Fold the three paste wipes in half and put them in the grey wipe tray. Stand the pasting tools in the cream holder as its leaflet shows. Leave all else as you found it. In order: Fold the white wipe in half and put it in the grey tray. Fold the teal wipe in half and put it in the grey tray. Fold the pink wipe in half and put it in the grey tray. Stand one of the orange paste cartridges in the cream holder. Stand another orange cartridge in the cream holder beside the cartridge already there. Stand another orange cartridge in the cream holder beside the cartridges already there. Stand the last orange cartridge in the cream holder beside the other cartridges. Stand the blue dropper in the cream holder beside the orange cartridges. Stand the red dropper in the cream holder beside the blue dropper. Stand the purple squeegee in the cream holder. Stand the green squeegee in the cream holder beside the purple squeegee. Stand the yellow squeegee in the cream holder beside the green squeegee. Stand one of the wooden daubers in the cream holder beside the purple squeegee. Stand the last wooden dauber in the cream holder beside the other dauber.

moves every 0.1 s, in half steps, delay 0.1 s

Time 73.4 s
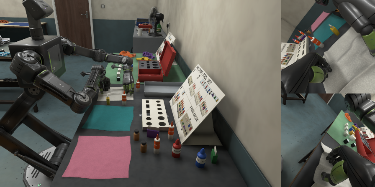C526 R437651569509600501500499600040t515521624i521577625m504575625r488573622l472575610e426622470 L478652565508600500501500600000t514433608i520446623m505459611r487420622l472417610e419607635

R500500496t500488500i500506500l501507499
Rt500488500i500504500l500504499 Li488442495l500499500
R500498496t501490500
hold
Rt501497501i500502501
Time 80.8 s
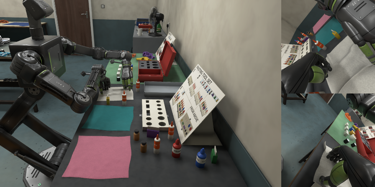C526 R437651569509600501500499600059t515510624i520583625m504583625r488583622l472586609e426621471 L477644568509600500501500600000t516440612i522434624m504452615r487416622l473414609e418604638

Rt501495500 Lt501520501i500496499m500491501
Ri501499500
Lm501496500
Lt501500500i499502501m501500500r500502500l500502500
Ri500500501 Lt501511500i499490501m501489500r500490500l500492498
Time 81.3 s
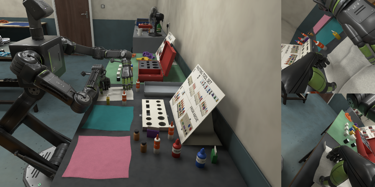C526 R437651569509600501500499600059t516510624i521582625m504583625r488583622l472586609e426621471 L476643568508600500501500600058t514490624i522416625m503417625r487416622l473414609e418604638

Lt501522499i499482501m500477500r500478500l500482494
Lt500521498i500482499l500483493
Rt500498501 Lt500512498i500488498r501488499l500490495
Rt500500501
Rt499501500i501500499
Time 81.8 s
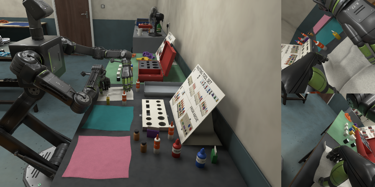C526 R437651568509600501500499600062t516506624i521583626m504583625r488583622l472586609e426622470 L476643568508600500501500600096t515511623i521398625m504395625r487395622l472397603e418604638

Rt499502500
hold
Rt499503500 L498498498
hold
Rt499504499
hold
Rt499505499i499500500
hold
Rt499504500
hold
Rt500504501
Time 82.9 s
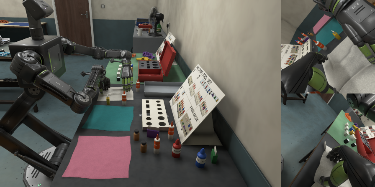C526 R437651568509600501500499600059t514510624i521584625m504583625r488583622l472586609e426622470 L476643568508600500501500600096t515512623i521394624m504394625r488394622l472396602e418604638

Ri500500501
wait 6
L498502502t500492501i500506501m500505500r500504500l500503502
R500504498500500502500t501503500 L500506506500500502500t500485501i500515501m500511500r500511500l500508504
L500510510500500504500t500485501i500515501m500512500r500511500l500508504
R500504498500500504500i500500499 L500512510500500504500t500487500i500512500m500512500r500511500l500507503
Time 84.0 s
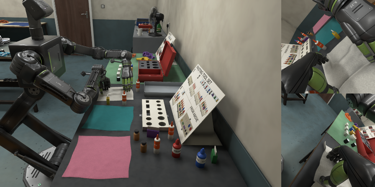C526 R437651568508600501500499600058t515510625i521583626m504583625r488583622l472586609e426621470 L477644570507600500501500600078t515499624i521408625m504404625r488403622l472403606e418604638

R500504498500500504500 L500514508500500504500t500487500i500512500m500512500r500511500l500507503
R500504498500500504500 L500516506t500493500i500512500m500512500r500511500l500513503
R498504498500500504500 L500516502500500504500t500493500i500505500m500511500r500512500
R498504498502500506500 L500516502t500496500i500504500m500505500r500505500
L500514500498500502500m500504500r500505500l500504500
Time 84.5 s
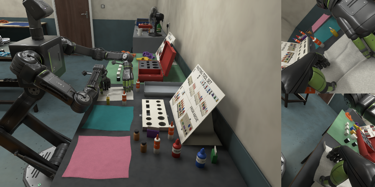C526 R437651568504600500500500600058t515511625i521583625m504583625r488583622l472586609e427621471 L477649571504600499501501600051t515487624i521421625m504420625r488419622l472417609e418605638

R498504498 L500510498t500498500i500503500m500501500r500507500l500507500
R498504500500500502500 Lt501487498i500507499m500504499r499508500l500507500
Lt500497500i500502500m500501500l500506500
Lt499502500i500498500r500497500l500497500
Lt499507501
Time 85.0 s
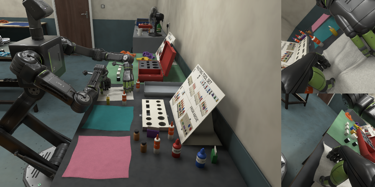C526 R437651568502600500500500600058t515510625i521583625m504583625r488583622l472586609e427621471 L477651571503600498501501600039t516479624i521426625m504423625r487427622l472425609e418606637

L498498500t499506501
Rt501503499 Lt499505501
hold
Lt499504500
Rt501502500
Rt501501500
